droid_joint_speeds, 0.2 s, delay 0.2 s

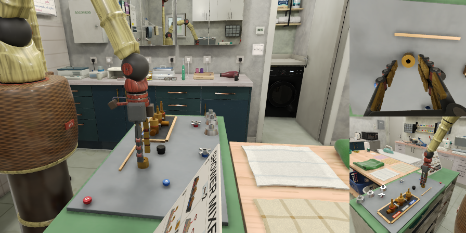R joints 17 29 40 85 0 26 -24, 565 -166 948, 1 0 -100, -11 99 0, 53. Torso joints 411. Base. Camera 778 -817 1307, -14 93 -33, 99 14 -2

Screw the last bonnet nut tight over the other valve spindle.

[-0.01, 0.09, 0.02, -0.05, 0.00, -0.05, 0.01, 0.60, 0.000, 0.000, 0.000, 0.00]
